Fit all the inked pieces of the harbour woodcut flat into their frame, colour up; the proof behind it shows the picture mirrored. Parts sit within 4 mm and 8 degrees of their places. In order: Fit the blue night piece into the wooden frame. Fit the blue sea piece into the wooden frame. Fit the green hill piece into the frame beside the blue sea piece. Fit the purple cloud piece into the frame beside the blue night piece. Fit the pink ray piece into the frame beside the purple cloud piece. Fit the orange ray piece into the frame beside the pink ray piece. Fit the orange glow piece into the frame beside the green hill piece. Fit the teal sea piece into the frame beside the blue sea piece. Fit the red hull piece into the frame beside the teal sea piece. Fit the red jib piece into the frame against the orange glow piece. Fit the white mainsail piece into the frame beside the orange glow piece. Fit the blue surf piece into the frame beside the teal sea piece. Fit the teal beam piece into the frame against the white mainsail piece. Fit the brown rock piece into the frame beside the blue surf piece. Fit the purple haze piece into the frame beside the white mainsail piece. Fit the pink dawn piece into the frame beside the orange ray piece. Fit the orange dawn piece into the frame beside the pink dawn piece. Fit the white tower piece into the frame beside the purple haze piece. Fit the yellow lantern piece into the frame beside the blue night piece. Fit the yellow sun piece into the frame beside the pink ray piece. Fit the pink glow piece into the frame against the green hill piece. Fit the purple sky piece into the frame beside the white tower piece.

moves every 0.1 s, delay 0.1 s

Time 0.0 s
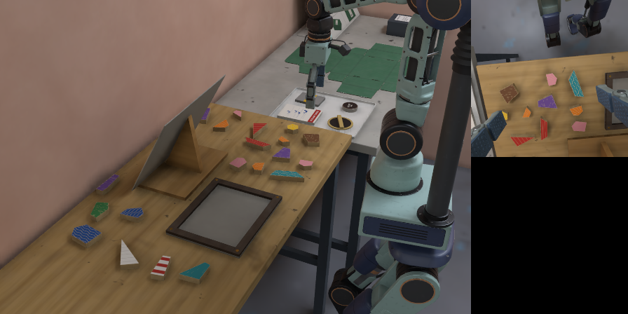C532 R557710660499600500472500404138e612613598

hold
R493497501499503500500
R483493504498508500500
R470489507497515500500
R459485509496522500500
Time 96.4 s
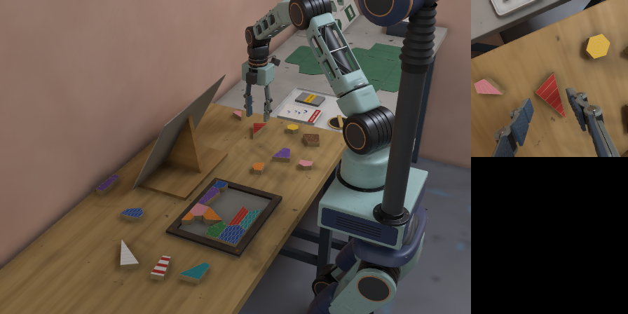C532 R516755721500600499584499445058e549642654

hold
hold
R499506500
R499512500
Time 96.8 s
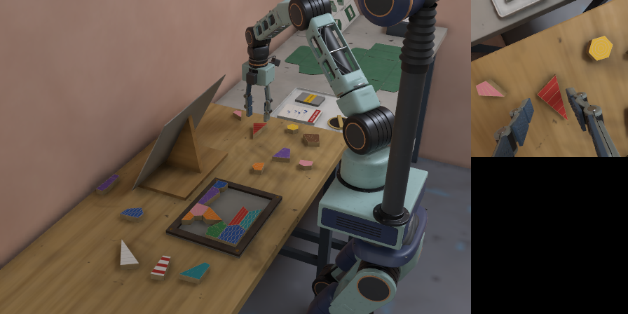C532 R516756722500600500584500445058e549642654

R499515499
R499513499
R500512500
R500510500
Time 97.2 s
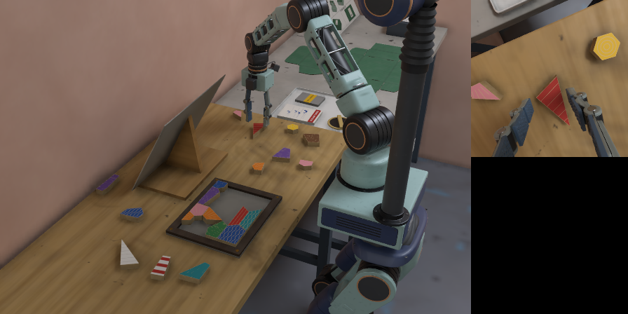C532 R516761721500600500584500445058e548644656

R500505500
hold
hold
R500500500501500500479
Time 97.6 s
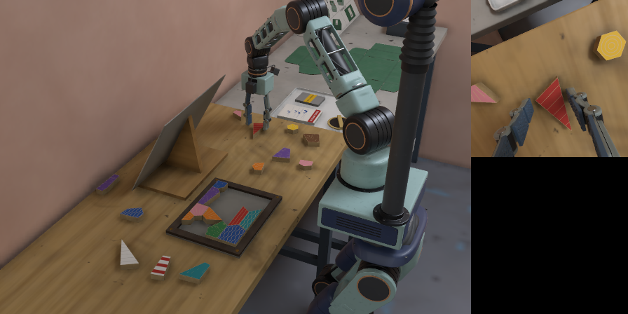C532 R516764721500600500584500445058e548646657

hold
hold
hold
hold
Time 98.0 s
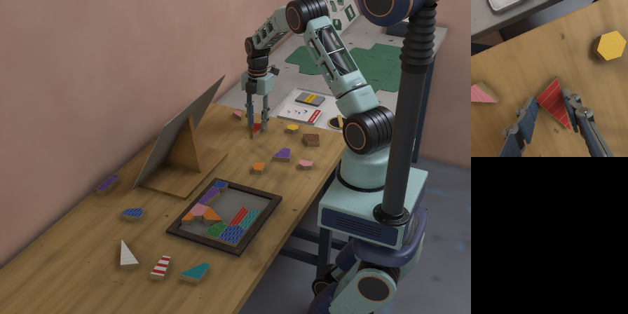C532 R516764721500600501584500445042e547645656

hold
R500494499500501500494
R500483496500502500500
R499478483500507500500
R497481464499514500500
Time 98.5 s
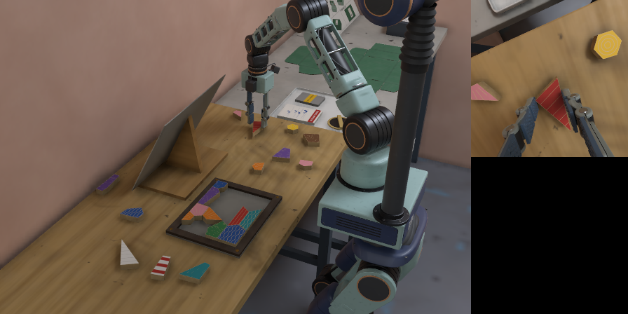C532 R516760721500600501583500444042e548643654

R495487449499519500500
R495493442500522499500
R496498440499524499500
R496499439499527500500
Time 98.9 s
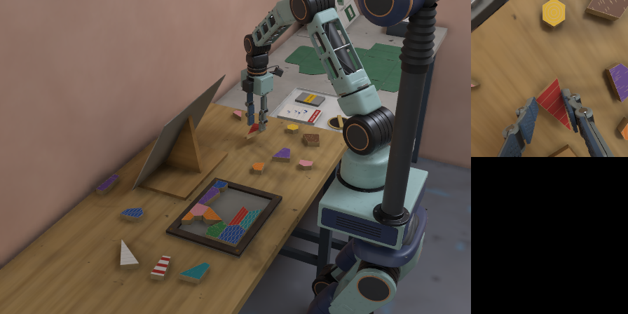C532 R514755700500600501565501424042e549632640

R495500438499528500500
R493499438499529499500
R492500440499529499500
R491500440499529500500
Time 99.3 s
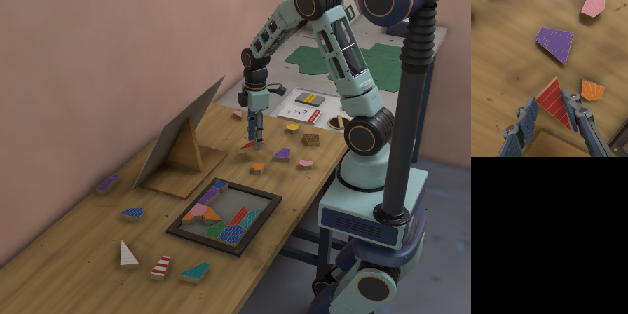C532 R512755673500600501528501404042e550624623

R490500440499530500500e504491467
R488499440499531500500
R485499440499530500500
R484500441499529500500
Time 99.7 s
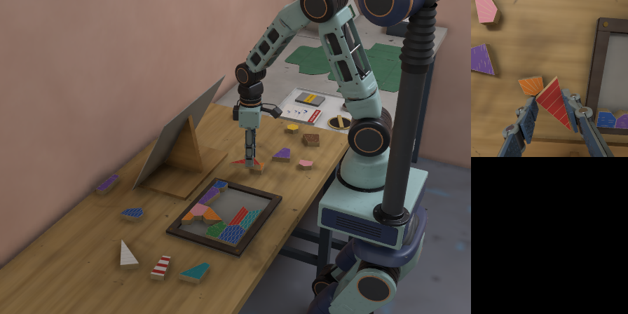C532 R508755646500600500482500402042e553619609

R484500441499529500500
R483500441499528501500
R482500441499527501500
R482500444499524501500
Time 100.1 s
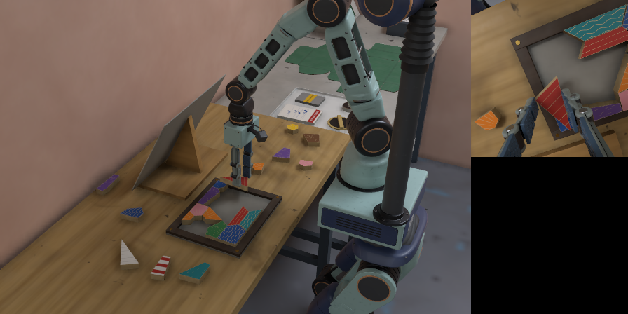C532 R502755620499600500443500418042e554618598

R483500450499521501500
R486501458499517500500
R490502467499512500500
R493502477500508501500
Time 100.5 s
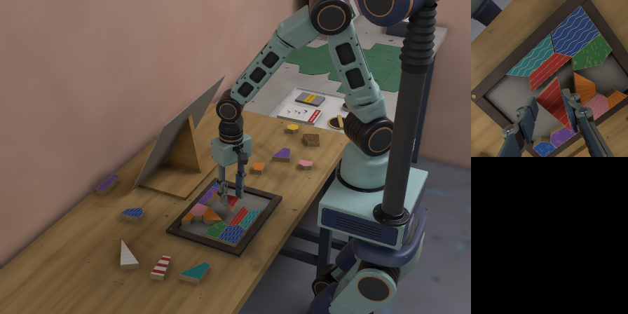C532 R495755598499600500419499441042e553619588

R496502487500504501500
R498501495
R499500499499500500500
hold
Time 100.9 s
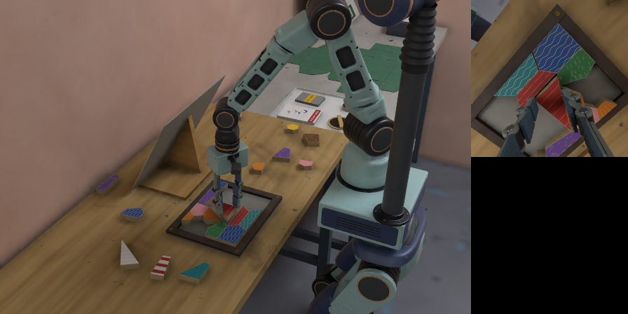C532 R493756591499600500415499447042e552620585

hold
R500503501
R500505502499500499500
R500508502
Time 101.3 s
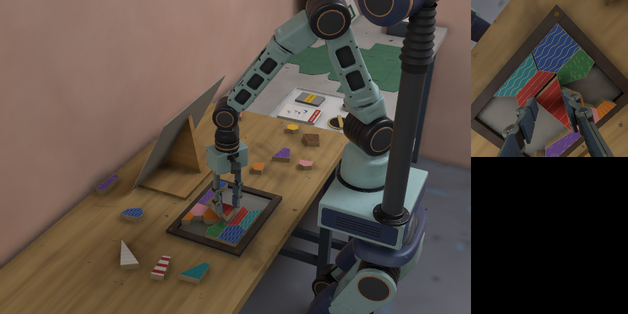C532 R493756591499600500415499447042e551620586

R500509501
R500509500
R500508499
R500506498
